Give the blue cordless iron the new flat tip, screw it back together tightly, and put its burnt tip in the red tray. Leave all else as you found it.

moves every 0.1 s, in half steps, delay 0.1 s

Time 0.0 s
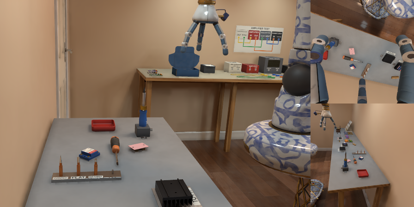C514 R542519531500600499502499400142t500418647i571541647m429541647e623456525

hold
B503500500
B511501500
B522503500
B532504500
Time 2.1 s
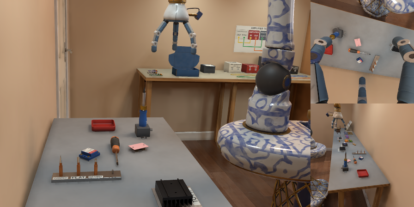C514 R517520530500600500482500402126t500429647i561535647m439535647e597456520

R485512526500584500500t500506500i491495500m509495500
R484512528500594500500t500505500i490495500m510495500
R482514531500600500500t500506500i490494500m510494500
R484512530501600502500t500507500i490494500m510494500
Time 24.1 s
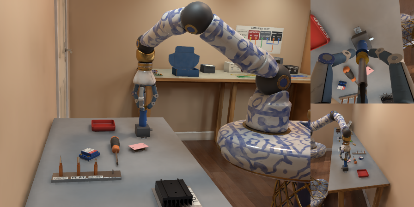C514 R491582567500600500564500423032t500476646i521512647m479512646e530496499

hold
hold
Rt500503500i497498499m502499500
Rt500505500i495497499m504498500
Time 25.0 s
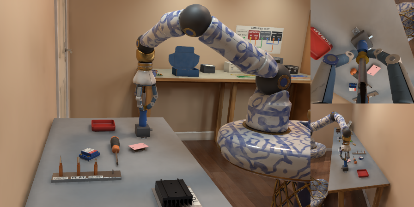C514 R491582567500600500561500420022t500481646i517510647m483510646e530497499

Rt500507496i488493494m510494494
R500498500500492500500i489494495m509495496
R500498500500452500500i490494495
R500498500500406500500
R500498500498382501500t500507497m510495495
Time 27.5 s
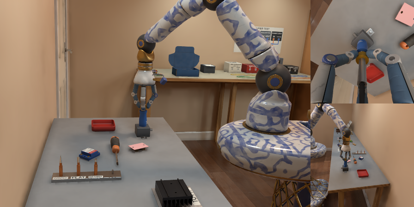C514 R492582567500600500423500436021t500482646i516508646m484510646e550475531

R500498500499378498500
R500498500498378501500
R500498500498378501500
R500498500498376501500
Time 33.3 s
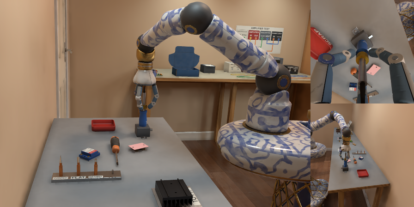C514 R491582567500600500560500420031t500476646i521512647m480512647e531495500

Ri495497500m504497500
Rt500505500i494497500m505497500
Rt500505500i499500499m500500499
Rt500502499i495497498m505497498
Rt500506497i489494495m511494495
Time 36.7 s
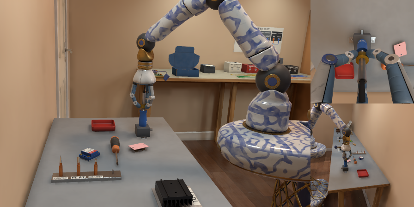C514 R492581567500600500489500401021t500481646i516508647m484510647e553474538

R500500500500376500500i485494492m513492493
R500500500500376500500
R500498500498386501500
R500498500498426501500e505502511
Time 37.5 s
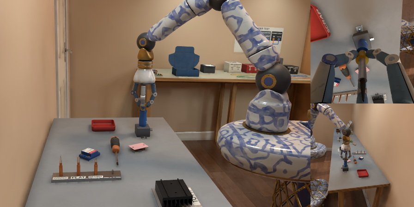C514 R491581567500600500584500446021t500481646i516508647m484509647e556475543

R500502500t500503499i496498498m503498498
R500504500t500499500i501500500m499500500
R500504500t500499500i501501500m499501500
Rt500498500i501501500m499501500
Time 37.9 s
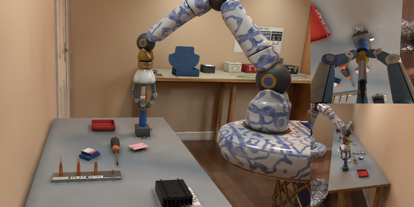C514 R491581567500600500584500446025t500480646i518509647m482510647e556475543

Rt500498500m499501500
Rm499501500
hold
R500498500
R500488500t500501500
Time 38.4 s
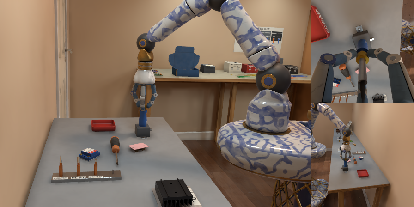C514 R491581567500600500584500446028t500478646i519510647m481511647e556475543

R500478500
R502474499
R502474499
R500484500t500499500i502501500m499500500
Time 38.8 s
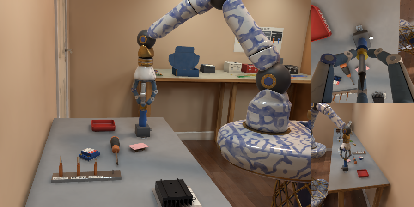C514 R492576567500600500584500446027t500479646i519510647m481511647e558473542

hold
Rt500498500i501501499
hold
Rt500502501i496499500m503499500
Rt500504500i496498500m505497500
Rt500505500i496498500
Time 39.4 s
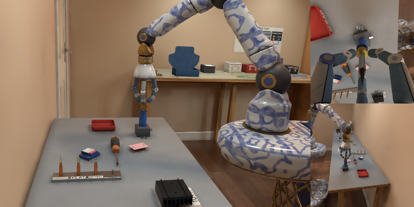C514 R492576567500600500584500446027t500478647i518511647m481511647e558473542

Rt500506500i495497500m505497500
Rt500505500m505497500
Rt500505500i496497500m505497500
Rt500505500i495497500m505497500
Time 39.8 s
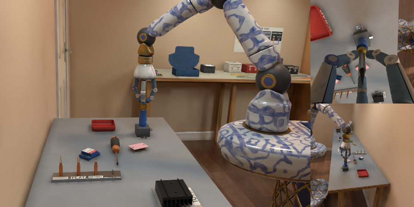C514 R492576567500600500584500446014t500485647i513508647m487507647e558473542

Rt500505500i495497500m506497500
Rt500502499i498499499m503499498
Rt500504497i494497496m507496495
R500498500t500507496i491495494m510494493
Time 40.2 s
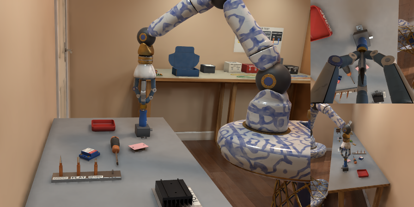C514 R492576567500600500584500446010t500487647i512506647m489506648e558473542

R500490500m509495495
R500480500
R501464502
R501448502
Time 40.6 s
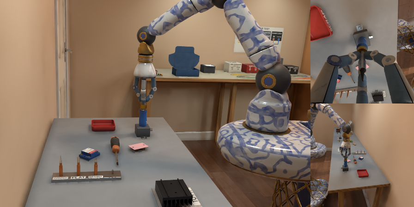C514 R492573567500600500584500446008t500488647i511506646m490506647e559472542

R500426500
R498408501
R499400511
R501410525
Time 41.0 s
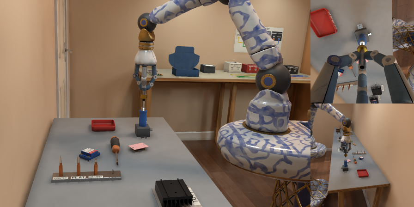C514 R492557567500600500584500446008t500488647i511506646m490506647e564468539

R502464554
R504524579
R503562589i493496496m508494496e485534566
R503574583e491542578
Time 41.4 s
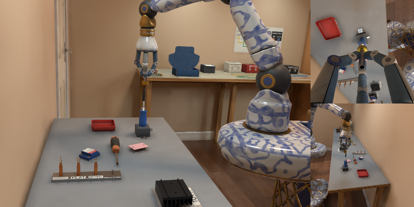C514 R492553579500600500584500446008t500488647i511506646m490506647e562472546

R504582574e494546575
R504588566e491548566
R502596554e488546554
R502602539e485546547
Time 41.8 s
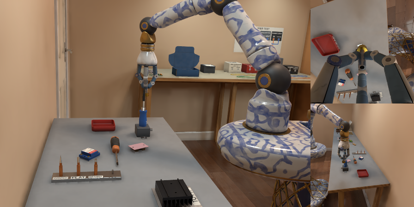C514 R493570594501600499584499446008t500488647i511506646m490506647e560482561

R501608523e490550549
R500606513e495556552
R500596506e494550540
R500580500
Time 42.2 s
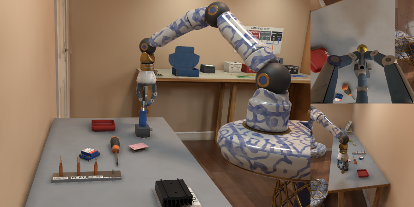C514 R493592599501600499584499445008t500488647i511506646m490506647e558493571

R501558497
R502538499
R500526500
R500520500e499514511
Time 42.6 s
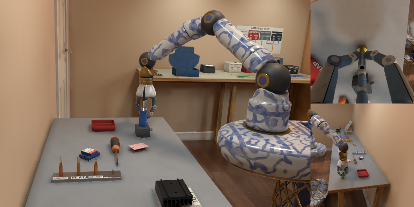C514 R493604599500600500584500445008t500488647i511506646m490506647e556498573

R499512498
hold
R499506498
hold
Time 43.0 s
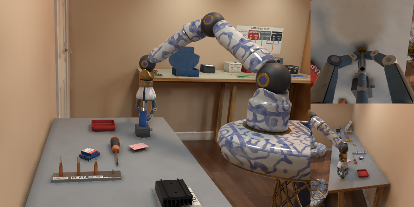C514 R493605600500600500584500445008t500488646i511506646m490505647e556499574

Rt500505498i494496498m506496497
Rt500502499i498499499m502499499
Rt500499500i501500500m499500500
Ri501501500m499501500
Rt500498500i501501500m498501500
Rt500497500i502501500m498501500
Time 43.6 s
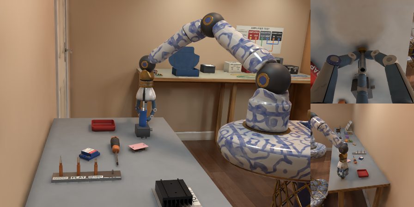C514 R493606599500600500584500445012t500486647i513507647m489506647e556499574

Rt500494500i505503500m494503500
Rm494504500
Ri503502500
hold
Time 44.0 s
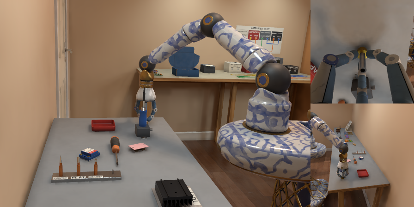C514 R493606599500600500584500445023t500481647i517510647m483509647e556499574

R500496500t500499500
R500480500
R500456500
R500428500
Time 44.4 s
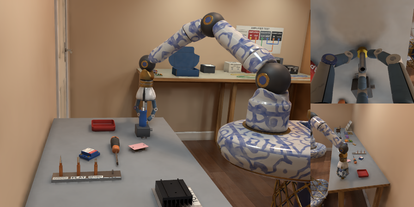C514 R493603599500600500584500445025t500480647i518510647m482510647e557497573

R500406500
R501392497
R500386492
R498388480
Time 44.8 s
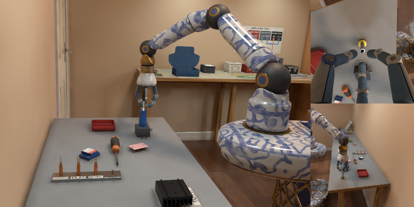C514 R493583599500600500584500445025t500480647i518510647m482510647e562487568

R497394463500502500500
R497404444500504500500
R498416425499504498500
R495432409499506498500
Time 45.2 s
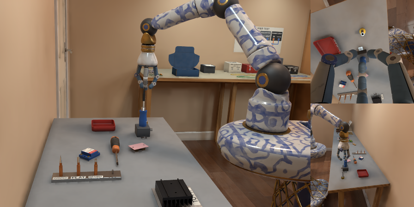C514 R493562590499600501583501444025t500479647i518510647m482510647e566477559

R495452403499506498500
R496492407497506499500
R497532423
R498562454498502501500
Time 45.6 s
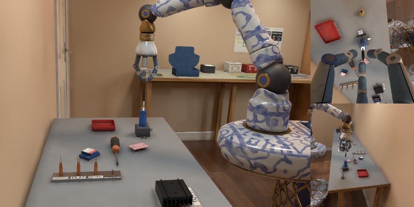C514 R492556571500600500581500441025t500479647i518510647m482510647e567471550

R499572484500502500500
R500562500
R501542502
R502520499
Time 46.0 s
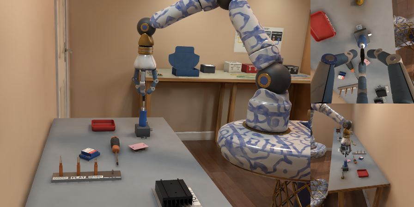C514 R491569567500600500580500440025t500479647i518510647m482510647e564474552

hold
hold
hold
Rt500505500i496497500m505497500
hold
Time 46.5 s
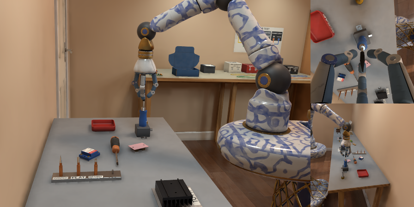C514 R492570567500600500580500440023t500481647i517510647m483510647e564474552

Rt500505500i495497500m506497500
Rt500505500i495498500m506497499
Rt500505500i495498500m506497499
Rt500505500i495497500m505497500
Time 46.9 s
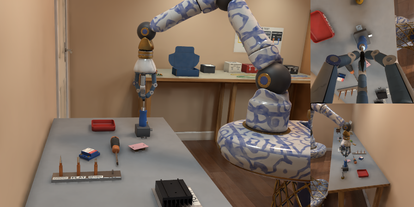C514 R492570567500600500580500440009t500488647i511507647m490506647e564474552

Rt500505500i495497500m504497500
Rt500503498i496498497m503498497
Rt500506496i492495494m508496494
Ri491495494m509495494
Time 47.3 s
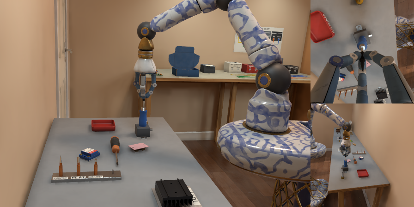C514 R492570567500600500580500440006t500489647i510506647m491505646e564474552

R500492500i492495495
R500480500i492496496
R498460501m508496496
R498438501
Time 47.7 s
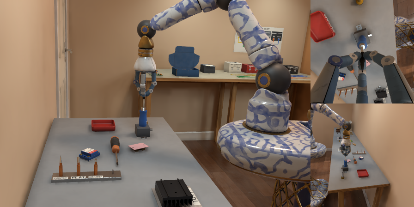C514 R492566567500600500580500440005t500489646i510505646m491505646e565473551

R490418503
R477408507
R452434515
R426486523
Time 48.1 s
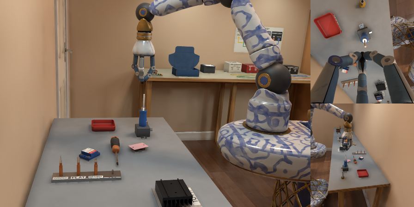C514 R487550568500600500580500440005t500489646i509506646m491505646e564472550

R410534528
R410562528
R416572526
R415574524
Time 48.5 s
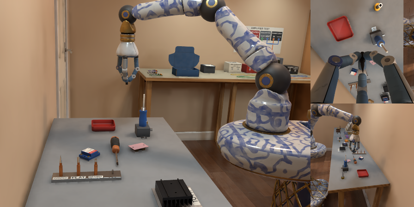C514 R469559574501600499580499440005t500489646i509506646m491505646e547489555

R416576526501500504500
R418580526504500505500
R429582522505500509500
R446584515506500513500
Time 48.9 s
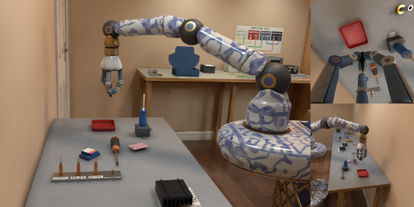C514 R453575579498600500580502440005t500489646i509506646m491505646e531512554

R464574511506500513500
R481558506
R490538503
R496516501
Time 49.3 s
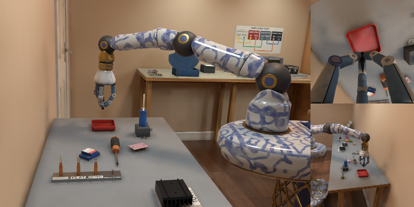C514 R448587581493600503580507440005t500489646i509506646m491505646e529518554

hold
hold
hold
R501518502
R501538504
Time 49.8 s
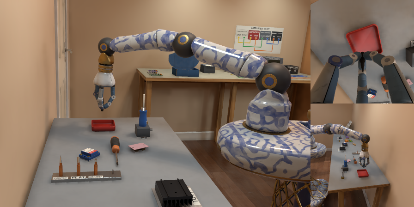C514 R448588581493600503580508440005t500489646i509506646m491505646e529519554

R501558504499500498500
R503564503
R501560502
R501548502
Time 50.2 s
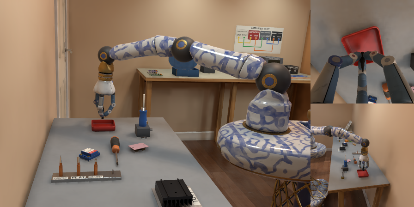C514 R448600582494600503580507440005t500489646i509506646m491505646e528525555

R500534500
R501522497
R500510500
hold
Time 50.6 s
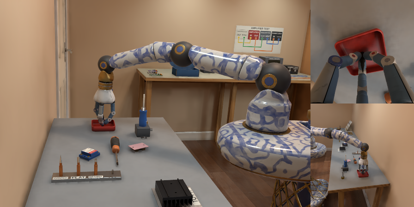C514 R448606581494600503580507440005t500489646i509506646m491505646e528527555

hold
hold
Rt500503499i496498498m505498498
Rt500501500i499500500m501500500
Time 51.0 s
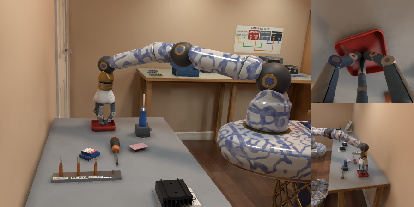C514 R448606582494600503580507440005t500489646i509506646m491505646e528527555

Rt500499500i501500500m499500500
Rt500498500i502501500m498501500
Rt500498499
Rt500497500i502502500m498502500
